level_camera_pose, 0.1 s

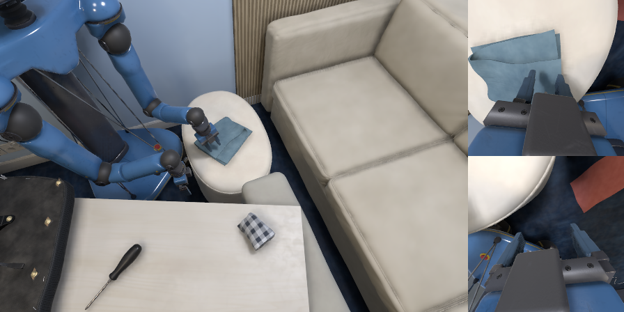R -258 1053 472, 7 100 0, 22 -2 -98, 94. L -136 1024 655, 23 97 -2, -79 18 -59, 42. Camera 1497, -3 86 50, 100 4 0
R435763368507600500522498402094 L466756414523597498421518441042

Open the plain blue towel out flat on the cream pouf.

L467758410523597500431516429042
